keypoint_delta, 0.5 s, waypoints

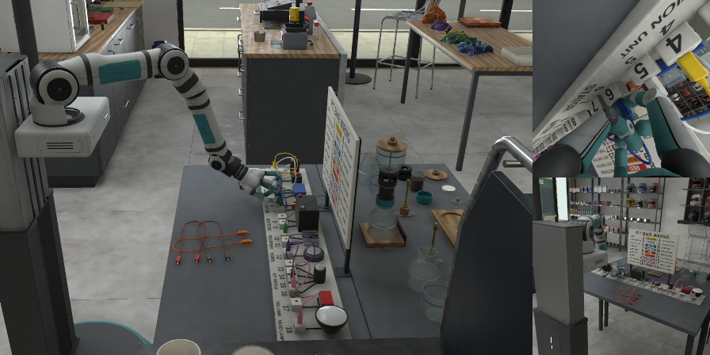R 62 975 1843, 83 54 -13, 53 -84 -12, 38, tips 0 28 100, 13 2 142, 16 21 108, -16 21 108, -11 3 140. Base. Camera 1022, 1 44 90, 100 -2 0

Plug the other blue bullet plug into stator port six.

R499505479501502531503503543t500500500i488496495m500500500r500500501l511496495 B500500500
